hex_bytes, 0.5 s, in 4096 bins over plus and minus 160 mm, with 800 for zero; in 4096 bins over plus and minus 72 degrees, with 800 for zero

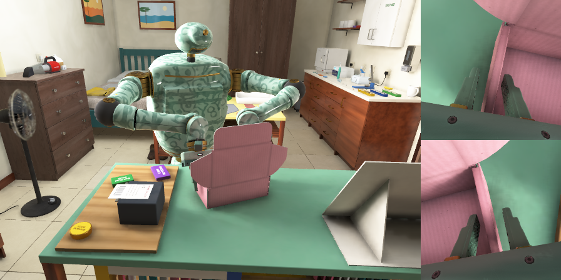R -22 478 765, 13 88 -46, -94 -4 -34, 34. L 184 480 846, 20 88 -43, -93 4 -37, 32. Base. Camera 1325, 1 37 93, 100 -1 0

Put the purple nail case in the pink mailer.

7509552F883F6AA7DE7BA85069437A7B16D888EB49800800800
